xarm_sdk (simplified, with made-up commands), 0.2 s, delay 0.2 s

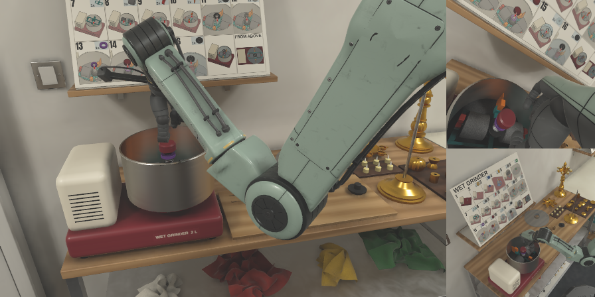R 582 -182 261, 2 -4 -100, 35 -93 4, 29, tips 21 23 129, 22 90 130, 8 52 89, -13 48 79. Base. Camera 115 381 562, 45 -78 -43, -87 -49 -3
arm.set_servo_cartesian([581.6, -181.8, 260.7, 177.5, -0.4, 20.7])
arm.set_gripper_position(213)
arm.move_thumb(21.5, 23.1, 129.0)
arm.move_index(22.1, 89.6, 129.7)
arm.move_middle(8.0, 52.4, 89.2)
arm.move_ring(-13.4, 48.5, 79.3)
base.move(0.0, 0.0, 0.0)

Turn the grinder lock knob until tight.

arm.set_servo_cartesian([574.0, -180.6, 265.8, 176.6, -0.4, 24.4])
arm.set_gripper_position(216)
arm.move_thumb(21.4, 23.2, 129.0)
arm.move_index(22.0, 89.7, 129.8)
arm.move_middle(8.0, 52.4, 89.3)
arm.move_ring(-13.6, 48.6, 78.7)
base.move(0.2, 0.0, 0.0)
